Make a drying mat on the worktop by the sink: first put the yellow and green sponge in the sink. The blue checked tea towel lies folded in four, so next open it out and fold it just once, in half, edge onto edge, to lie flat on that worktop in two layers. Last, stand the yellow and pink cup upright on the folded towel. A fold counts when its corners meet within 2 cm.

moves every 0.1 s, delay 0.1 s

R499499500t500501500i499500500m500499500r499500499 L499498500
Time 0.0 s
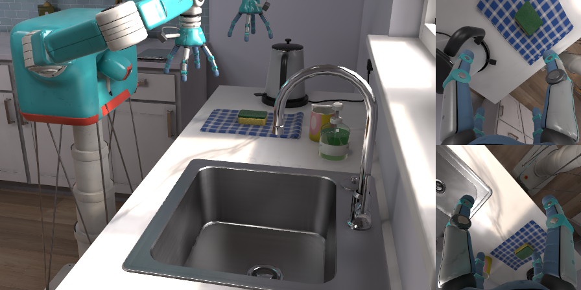C523 R479591597500600500522500598126t500427623i572500623m500572623r428500623e444549535 L526582692500600500478500402126t500573623i573500623m500427623r427500623e476542744

Ri496500501m500497500r486500493
Rt500502499i482500505r484500491
Rt500502500i482500505m500496500r485500491
Rt500503500i482500503m500495500r490500492
Rt500505501i482500502m500495500
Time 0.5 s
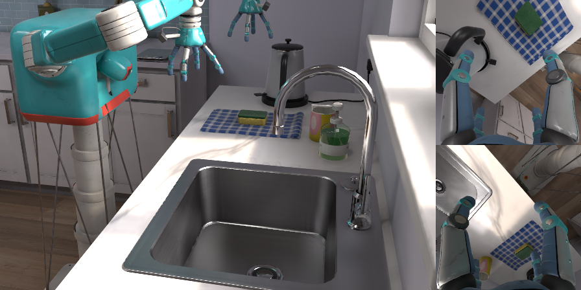C523 R479591597500600500522500598123t500430623i555500628m500567624r412500614e444549535 L526582692499600500478500402126t500573623i573500623m500427623r427500623e476542744

Rt500505501i482500501m500494500r496500497
Rt500505500i482500499m500494500
Rt500505500i482500499m500494500
Rt500505500i482500497m500494500
Rt500506500i483500496m500495500
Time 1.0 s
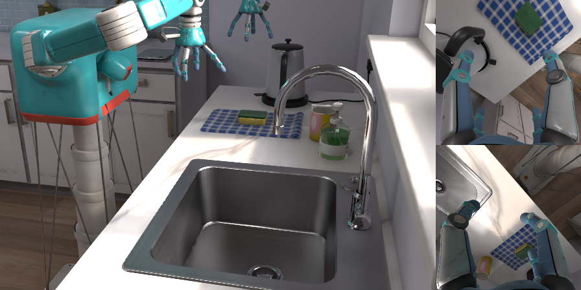C523 R479591597500600500522500598106t500438624i530500628m500558624r407500611e444549535 L526582692499600500478500402126t500573623i573500623m500427623r427500623e476542744

Rt500506500i483500495
Rt500505499i484500493
Ri484500492
Ri485500492
Ri486500491
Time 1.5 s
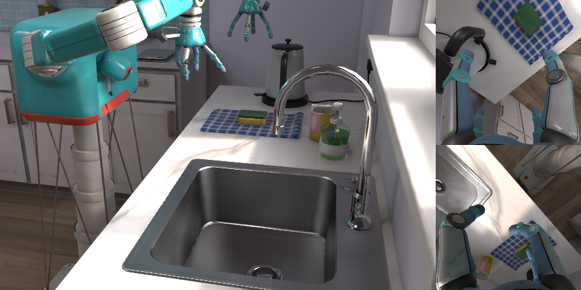C523 R479591597500600500522500598097t500445623i506500618m500555624r407500611e444549535 L526582692499600500478500402126t500573623i573500623m500427623r427500623e476542744

R498497501i486500490
Ri487500489
Ri488500488
Ri489500487
Ri492500488
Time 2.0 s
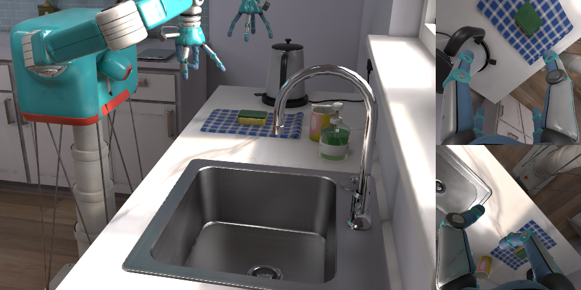C523 R479591597500600500522500598097t500445623i487500602m500555624r407500611e444549535 L526582692499600500478500402126t500573623i573500623m500427623r427500623e476542744

R501500503500499499500i494500490
R511507517501497496500i497500492
R522514531503495493500i498500493
R527517538504494491500i499500494
R528518538503494491500i500500494
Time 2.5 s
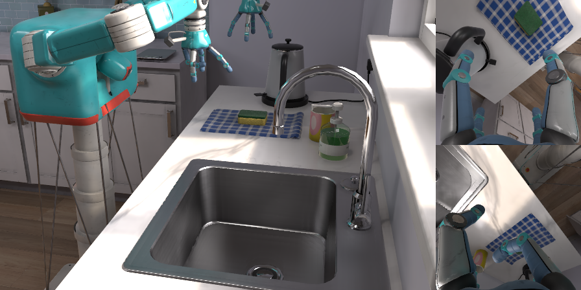C523 R487596608509600504515495599097t500445623i482500590m500555624r407500611e449552542 L526582692499600500478500402126t500573623i573500623m500427623r427500623e476542744

R527518537503494491500i500500494
R527517537504493490500i501500494
R526517537504493490500i501500495e511510525
R526518535504493490500i501500495 L499499500
R524518533503494491500
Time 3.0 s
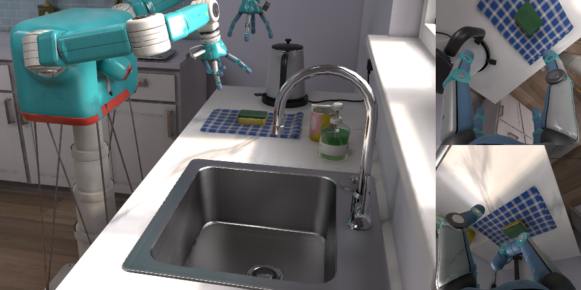C523 R503606628525596512501488599097t500445623i482500581m500555624r407500611e457558557 L526582692499600500478500402126t500573623i573500623m500427623r427500623e476541744

R523520532503495493500
R522520530502497494500
R520521527502497495500
R518521526502497495500
R518521525502497495500
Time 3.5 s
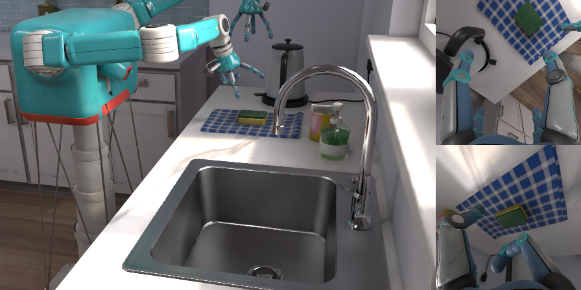C523 R515618643533593518493484598097t500445623i483500579m500555624r407500611e460567572 L526582692499600500478500402126t500573623i573500623m500427623r427500623e476541744

R518521526502497494500
R517519523502497495500
R509511513501498497500
R502503504
hold
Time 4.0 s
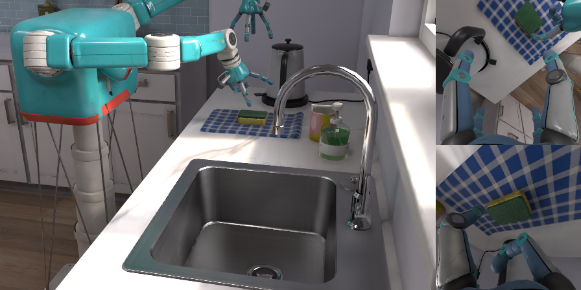C523 R522626652538590521487483598097t500445623i483500579m500555624r407500611e461574582 L526582692499600500478500402126t500573623i573500623m500427623r427500623e476541744

R499498500
R500501501
R504510502
R507519503
R507522502
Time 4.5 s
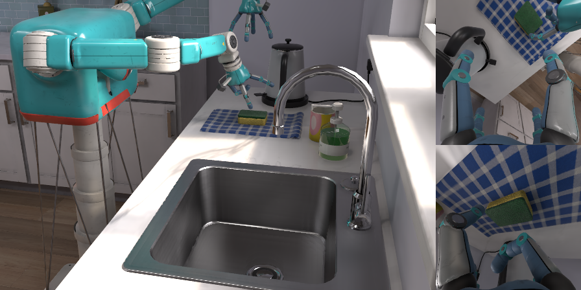C523 R524631653538590521487483598097t500445623i483500579m500555624r407500611e460577584 L526582692499600500478500402126t500573623i573500623m500427623r427500623e476542744

R506521502
R504519502
R502517502e498508507
R501516502
R501513501
